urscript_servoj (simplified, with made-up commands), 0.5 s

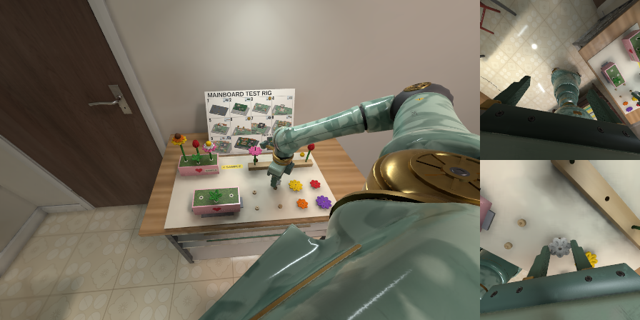R joints 84 83 -114 114 91 -69 40, 327 -428 62, 0 0 -100, 26 -97 0, 41. L joints 137 36 -110 94 -95 115 -165, 454 190 445, 0 0 -100, 0 -100 0, 110. Torso joints 371. Base. Camera 115 -53 608, 52 -45 -73, -65 -76 0
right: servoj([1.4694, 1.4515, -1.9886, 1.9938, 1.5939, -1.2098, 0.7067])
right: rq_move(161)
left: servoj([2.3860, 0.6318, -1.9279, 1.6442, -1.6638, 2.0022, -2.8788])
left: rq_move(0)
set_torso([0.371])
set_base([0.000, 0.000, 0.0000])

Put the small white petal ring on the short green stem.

right: servoj([1.6219, 1.3598, -1.8449, 1.8666, 1.9090, -1.5355, 0.7139])
right: rq_move(174)
set_base([0.000, 0.000, 0.0001])
